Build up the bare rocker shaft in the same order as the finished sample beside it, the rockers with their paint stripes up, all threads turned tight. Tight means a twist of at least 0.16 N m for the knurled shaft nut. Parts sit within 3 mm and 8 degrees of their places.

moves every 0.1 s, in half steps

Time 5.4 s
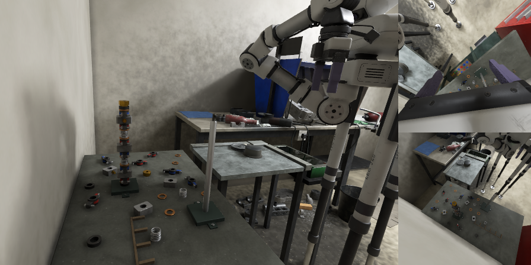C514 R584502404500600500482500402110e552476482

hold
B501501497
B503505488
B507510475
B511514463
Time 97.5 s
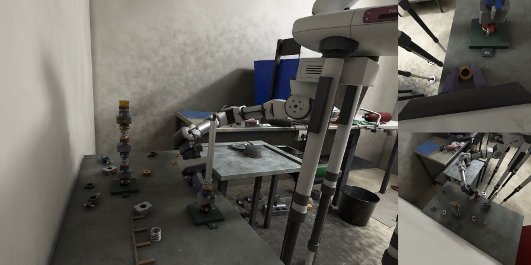C514 R512599425542571443419500441030e542545529

hold
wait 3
R500476500
R500442500
R501412498
R504400493500502500500
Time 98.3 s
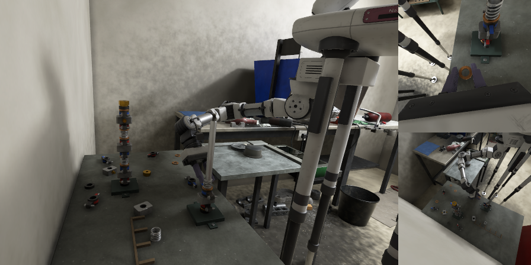C514 R513585424541571443419500442030e541540530

R506394487500508500500
R508392484500514500500
R510390480498516499500e499442509
R509390478498518499500e499434506
R508392476498520499500
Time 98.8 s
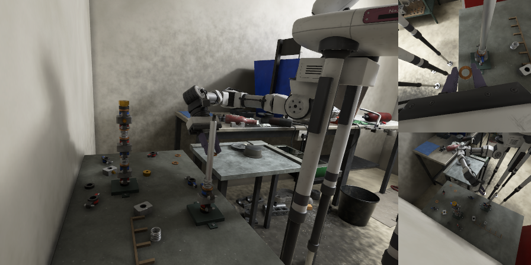C514 R515556419532571438411500454030e540524533

R508392476498520499500
R507392478500520500500
R507392478500520500500
R504392479500522500500
R498394480498522499500
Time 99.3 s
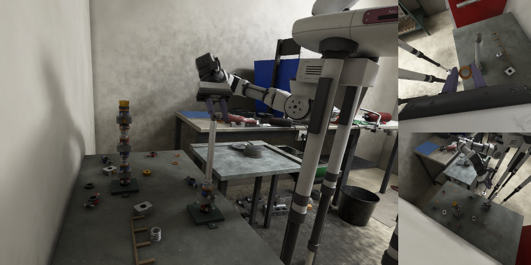C514 R516527413519571433404499472030e541505532

R492400479498518499500
R486414473500516500500
R482442461500514500500
R478472448500512500500
R478500434498510499500
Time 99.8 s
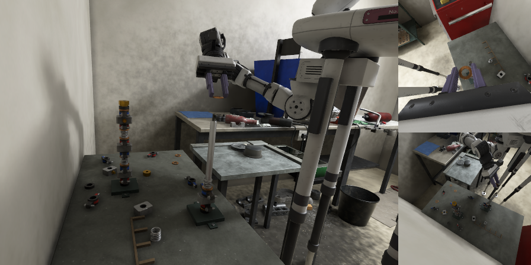C514 R511510403511571431401500485030e540491525

R482520427500510500500
R489526431499508502500
R493524444
R495520459
R496514472
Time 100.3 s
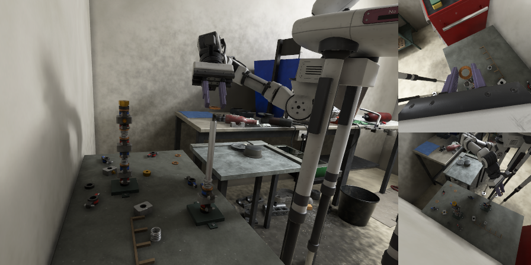C514 R508516388507571430401500489030e533488514

R498508485
hold
R500500500
hold
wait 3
R502502515
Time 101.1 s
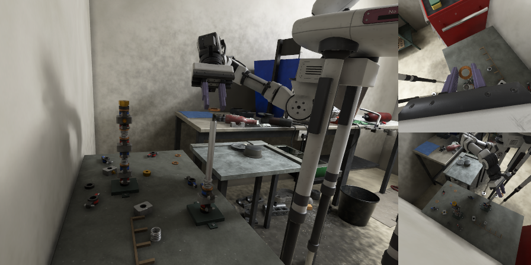C514 R508517386507571430401499489030e532488512

R504502531
R505506536e518502532
R504510531
R502514520
R501516510501500498500
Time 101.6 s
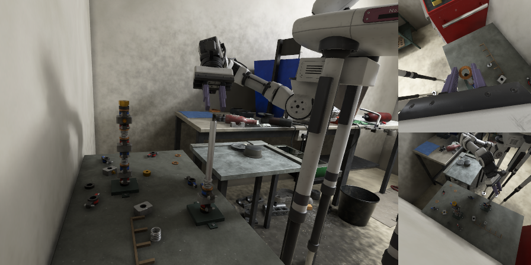C514 R509519394507571430401499489030e535489519

R502520504
R502524501
R500524500
R498518499
R500514500
